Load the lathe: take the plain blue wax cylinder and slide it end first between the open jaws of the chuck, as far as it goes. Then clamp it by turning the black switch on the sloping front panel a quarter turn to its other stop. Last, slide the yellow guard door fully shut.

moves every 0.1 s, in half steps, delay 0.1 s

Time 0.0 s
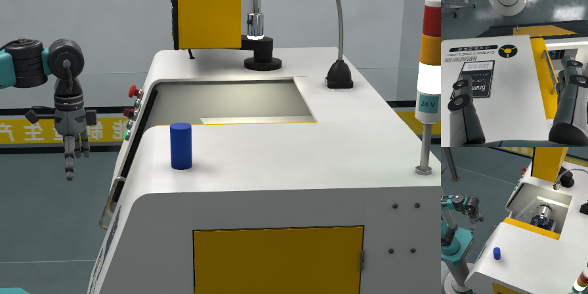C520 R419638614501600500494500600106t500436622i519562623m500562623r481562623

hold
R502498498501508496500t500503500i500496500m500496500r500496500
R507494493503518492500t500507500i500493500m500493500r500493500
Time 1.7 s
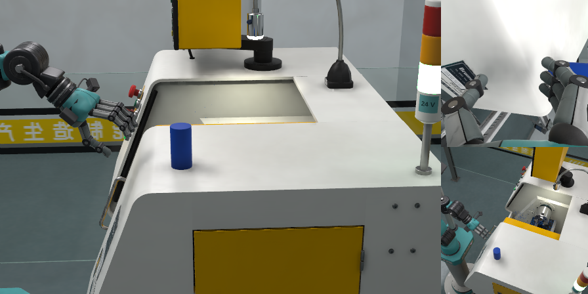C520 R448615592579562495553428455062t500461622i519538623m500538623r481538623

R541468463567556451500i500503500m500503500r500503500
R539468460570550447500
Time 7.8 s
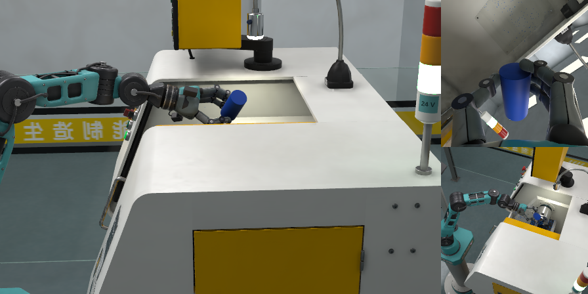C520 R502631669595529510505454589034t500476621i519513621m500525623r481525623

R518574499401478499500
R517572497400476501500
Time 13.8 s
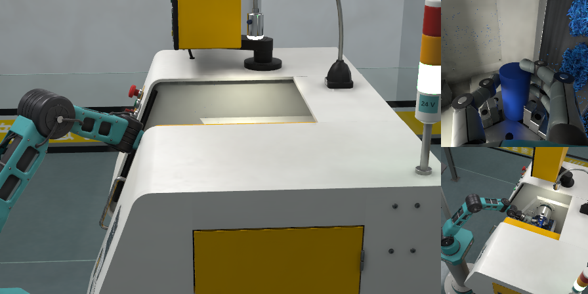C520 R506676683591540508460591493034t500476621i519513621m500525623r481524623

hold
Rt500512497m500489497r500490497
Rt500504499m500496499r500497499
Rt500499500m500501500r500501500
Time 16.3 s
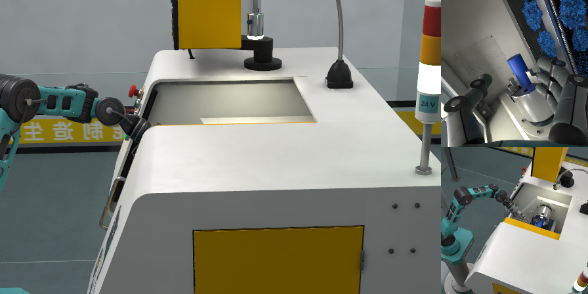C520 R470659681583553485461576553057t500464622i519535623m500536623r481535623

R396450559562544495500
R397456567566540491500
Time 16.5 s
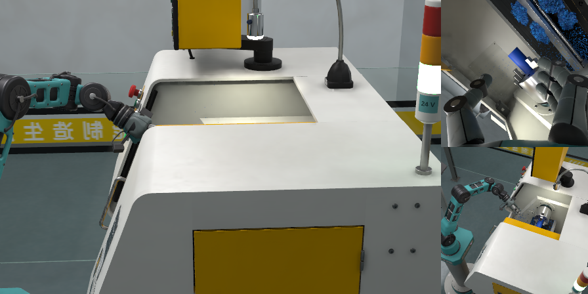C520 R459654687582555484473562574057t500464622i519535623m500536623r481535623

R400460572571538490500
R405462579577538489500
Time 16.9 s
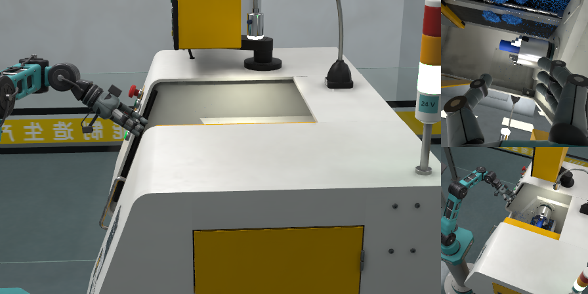C520 R439646704583556493501511599057t500464622i519535623m500536623r481535623

R430484599594536486500
R444496612594530486500
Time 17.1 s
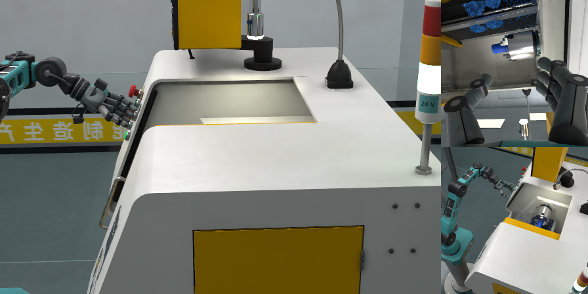C520 R431644715585553500514477596057t500464622i519535623m500536623r481535623

R461508619586524485500
R478516612564512485500
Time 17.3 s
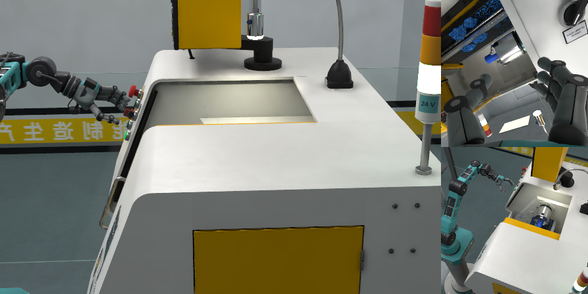C520 R427644727588547508521447582057t500464622i519535623m500536623r481535623

R488522602537500484500
R495520576517496485500
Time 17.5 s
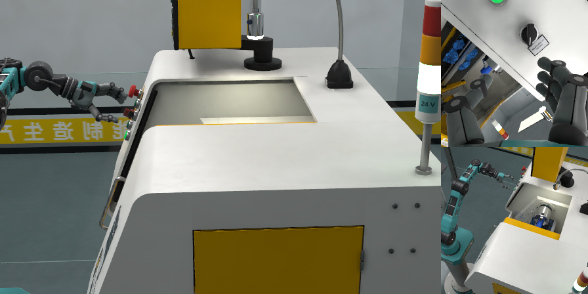C520 R425646739591540514518434573057t500464622i519535623m500536623r481535623

R497516550506494489500
R500508524501496494500
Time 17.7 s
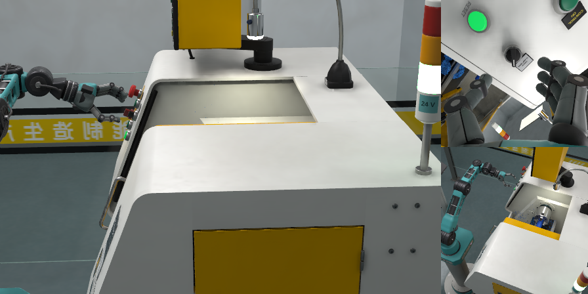C520 R425648744592536516514431571057t500464622i519535623m500536623r481535623

hold
R500500502
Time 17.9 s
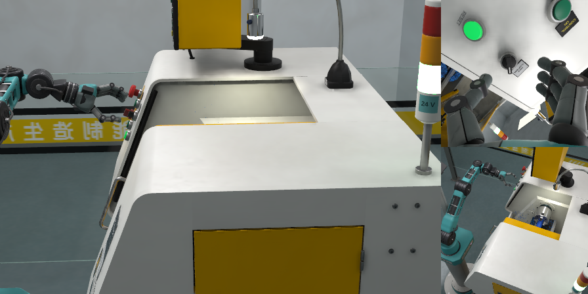C520 R425648745592535517513431572057t500464622i519535623m500536623r481535623

hold
hold
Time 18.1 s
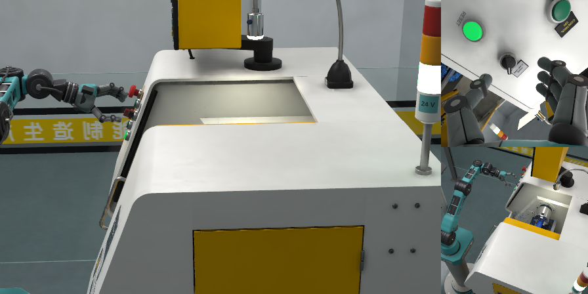C520 R425648745592535517513431572057t500464622i519535623m500536623r481535623

R504502499501500496500t500502500i500498500m500498500r500498500
R509504497499502494500t500505500i500495500m500495500r500495500
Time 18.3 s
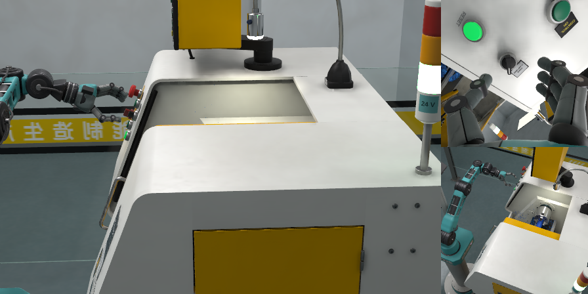C520 R425648745593534517512431571057t500464622i519535623m500536623r481535623

R515508495499504492500t500509500i500491500m500492500r500491500
R519512495500504490500t500511500i500489500m500489500r500489500
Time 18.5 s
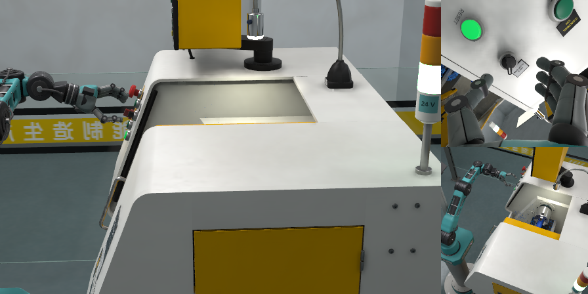C520 R427649745594531515511431572050t500467622i519531623m500532623r481531623

R521510496502504488500t500512500i500488500m500488500r500488500
R519510497502504490500t500512500i500489500m500488500r500489500
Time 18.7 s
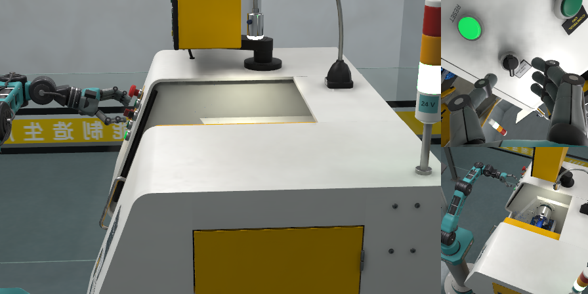C520 R429650744595527514510430571037t500473622i519524623m500525623r481524623

R516508499t500507498i500497499m500497499r500497499
R510504500500502498500t500501500i500499500m500499500r500499500
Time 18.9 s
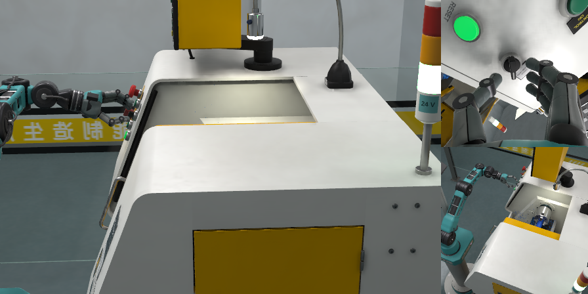C520 R431651744596525513509430571026t500479622i519519623m500520623r481519623

Rt500502500i500498500m500497500r500498500
R502500500t500504499i500498500m500497499r500497499
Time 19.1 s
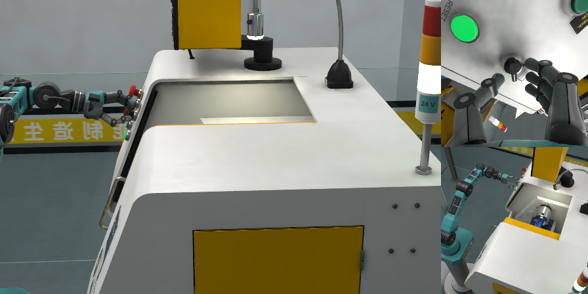C520 R431651744596525513509430571026t500479621i519519623m500520623r481520623

Rt500514495i500493498m500492498r500492498
Rt500501500i500499500m500498500r500498500
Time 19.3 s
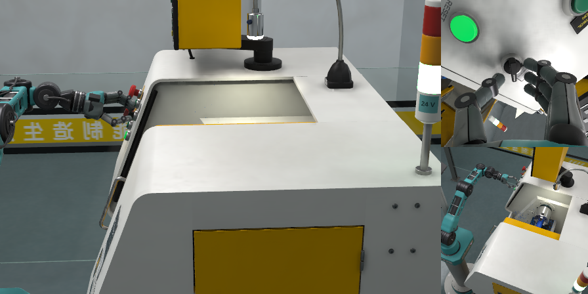C520 R432651744596525513509430571019t500483620i519517622m500517622r481517622

Rt500502500i500499500m500499500r500499500
Rt500496502i500502501m500501501r500502501
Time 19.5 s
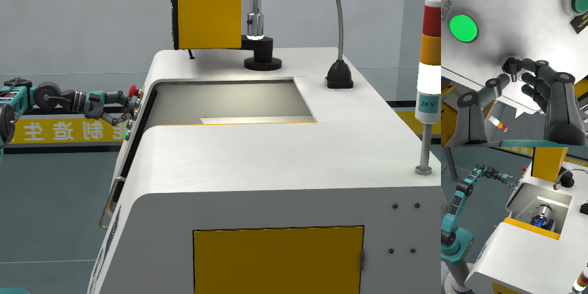C520 R432651744596525513509430571017t500484621i519516623m500516623r481516623

Rt500501502i500497501m500497501r500497501
hold
Rt500503501i500496500m500495500r500496500
Rt500505500i500495500m500494500r500495500
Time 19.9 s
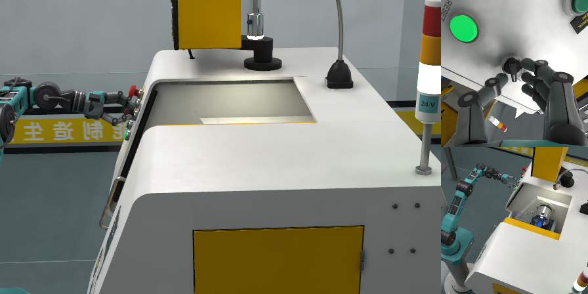C520 R432651744596525513509430571014t500485622i519514623m500514623r481513623

Rt500505500i500495500m500494500r500495500
Rt500505500i500495500m500495500r500495500
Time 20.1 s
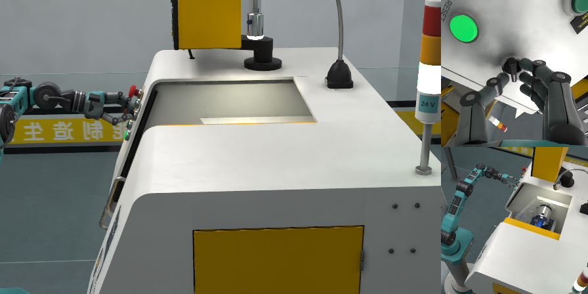C520 R432651744596525513509430571009t500487622i519512623m500511623r481511623

Rt500505500i500495500m500494500r500495500
Rt500501500i500495500m500494500r500495500
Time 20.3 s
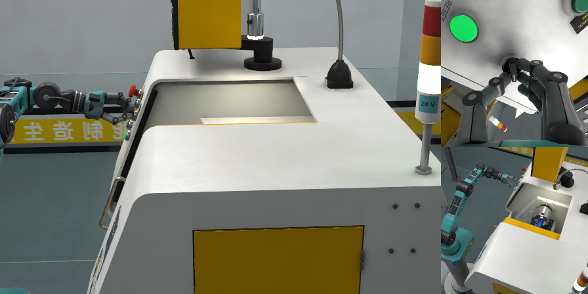C520 R432651744596525513509430571004t500489622i519509623m500508624r481508623

Rt500502499i500499499m500498499r500499499
Rt500508496i500496498m500495497r500497498
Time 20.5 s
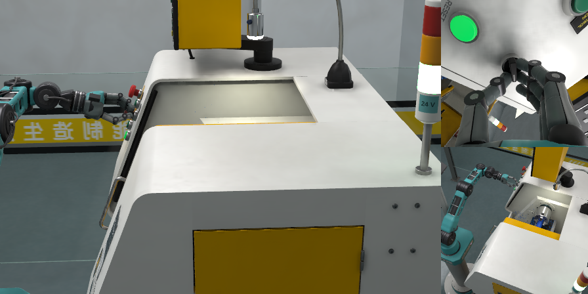C520 R432651744596525513509430571003t500489622i519508624m500507624r481505623

R500502500t500514493i500494497m500493496r500495497
Rt500516491i500492496m500491495r500494497
R500500500498500500500t500515492
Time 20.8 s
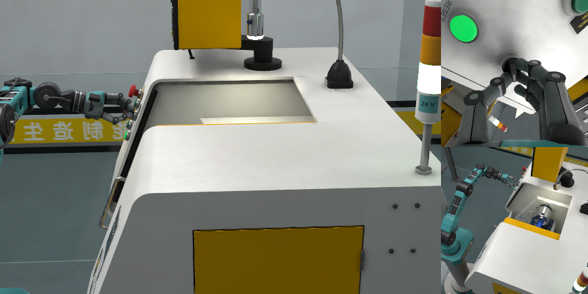C520 R432651744596525512509430571002t500491621i519508623m500508624r481503621

R498500502490496498500t500515493i500491496m500490496
R498500502480492499500t500514493r500499500
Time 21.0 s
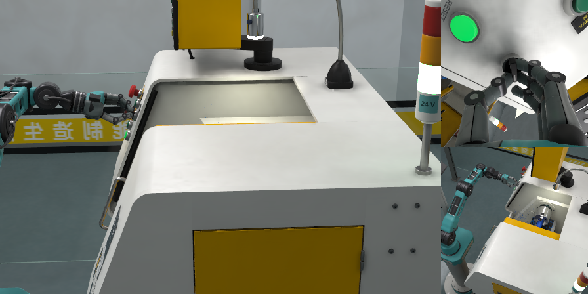C520 R432651744596525512509431571001t500491621i519508623m500508623r481500620

R497498504466486498500
R499498506450480497500
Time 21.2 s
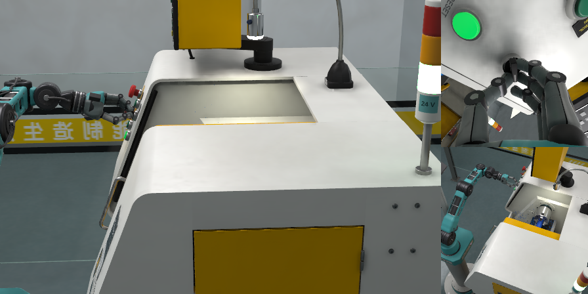C520 R432651744596525513506437578001t500491621i519509623m500508624r481500620

R499498506432474494500
R499498506422470494500
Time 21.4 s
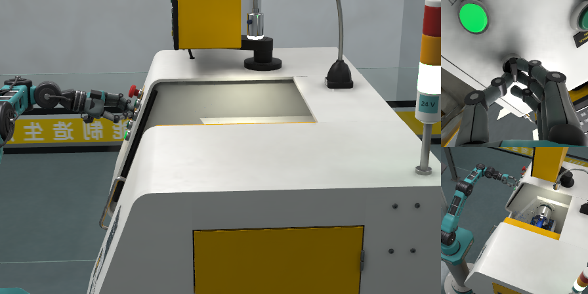C520 R432651745595527515498454589001t500491621i519508623m500508624r481500620

R499500508414466493500
R497500508410464494500
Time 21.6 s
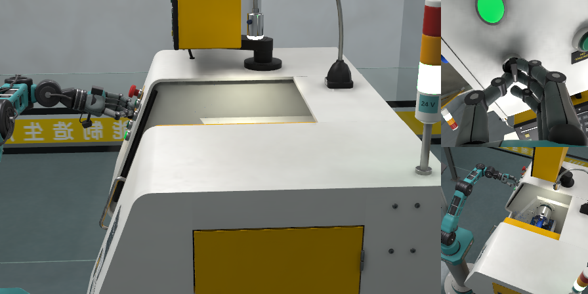C520 R432650745594530518487483598001t500492621i519508623m500508624r481499620

R497502506410464494500
R497502506418466494500
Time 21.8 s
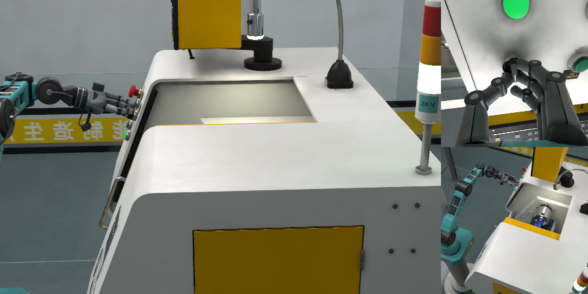C520 R432650746592534520474516595001t500492621i519508623m500508624r481499620

R497504504428472495500
R497504504438476497500
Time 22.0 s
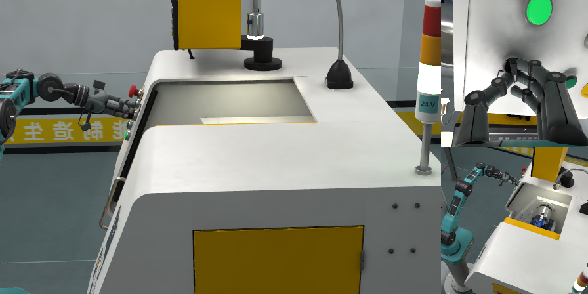C520 R432650747591537520464543583002t500492621i519508623m500508624r481499620

R498504502456482498500m500489495
R498502500472488499500
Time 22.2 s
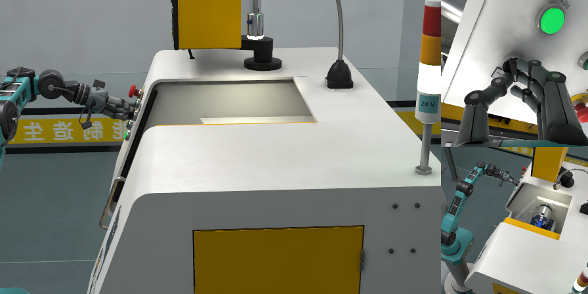C520 R432651747589540520458559569002t500492621i519508623m500508624r481499620

hold
hold
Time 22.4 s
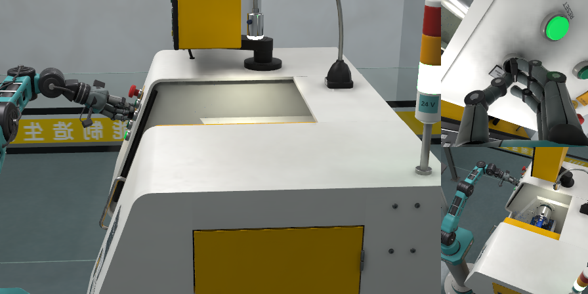C520 R432651747589542519456564563001t500491621i519509623m500508624r481499620

R498502498498500500500
hold
R500500500500500500500
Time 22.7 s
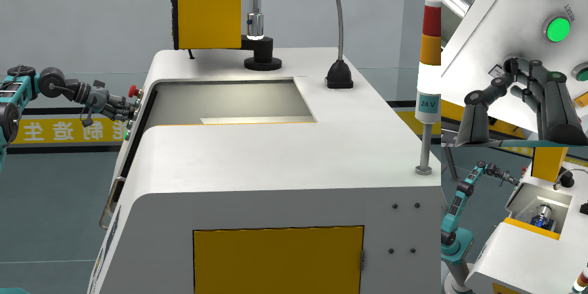C520 R432651747589541520456564563001t500492621i519509623m500508623r481499620

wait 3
Rt500511495i500491496m500491496
Rt500505498i500496499m500496499
Rt500499500i500501500m500501500
Rr500501500
Rt500499500i500501500r500502500
Ri500501500m500501500
Rt500498500i500502500m500502500r500503501
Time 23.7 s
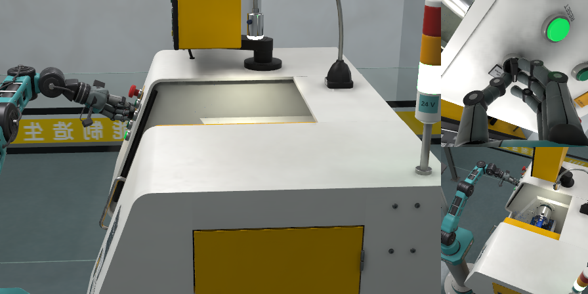C520 R431651747589542519456564563005t500489622i519511624m500510624r481501620

Rt500494499i500505499m500507499r500509501
Rt500489499i500508499m500509499r500515502
Rt500491500i500506500r500514502
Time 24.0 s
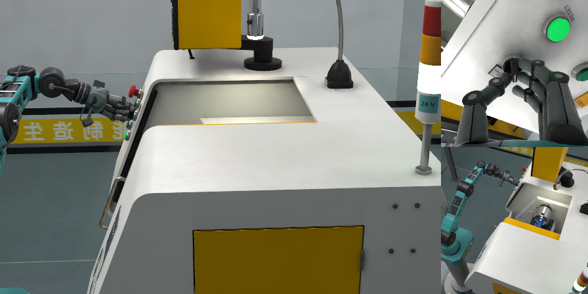C520 R432651747589542519456564563011t500487621i519514623m500512623r481505621

Rt500495501r500510502
Rr500506501
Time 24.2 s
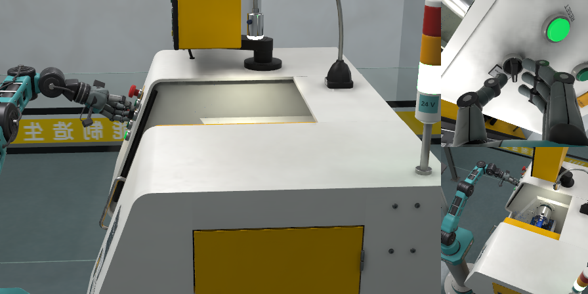C520 R432651747589542519456564563021t500481621i519518623m500517623r481514622

hold
R491496492502502502500
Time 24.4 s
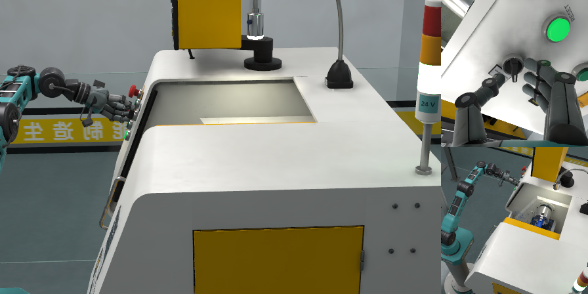C520 R432651747589541519456564563023t500480622i519518623m500518623r481517623

R483490483504504503500
R478486462507510507500
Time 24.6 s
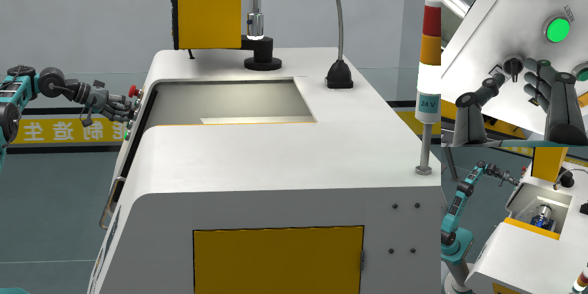C520 R430650746589542519456563564023t500480622i519518623m500519623r481518623

R482486438512516512500
R486488418513520517500
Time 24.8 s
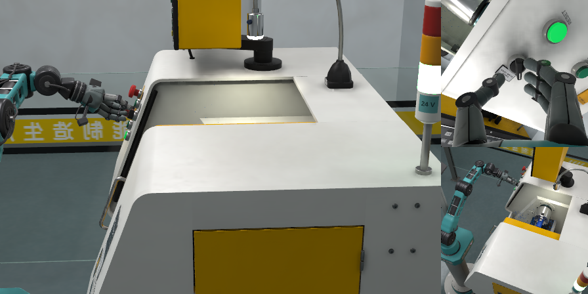C520 R428649741588544517457560567023t500480622i519518623m500519623r481518623

R490494407513522517500
R495502402511522516500
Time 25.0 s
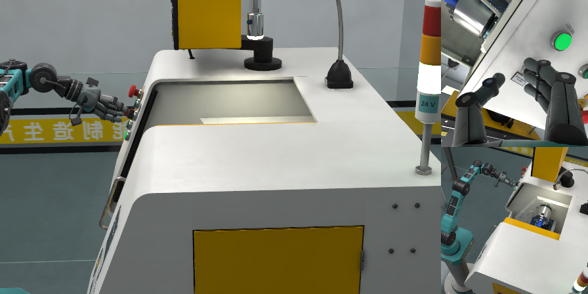C520 R427648732586549512459554574023t500480622i519518623m500519623r481518623

R498506396510522514500
R496512394508522512500
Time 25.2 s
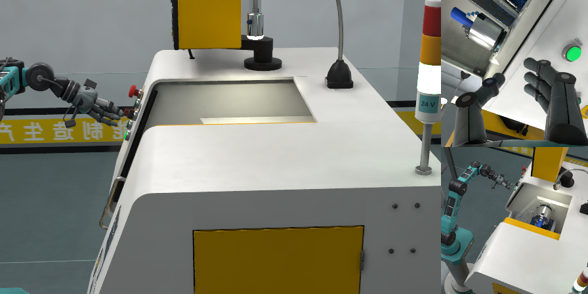C520 R426648721584553508462548579023t500480622i519518623m500519623r481518623

R494516393508520512500
R493516391508518512500
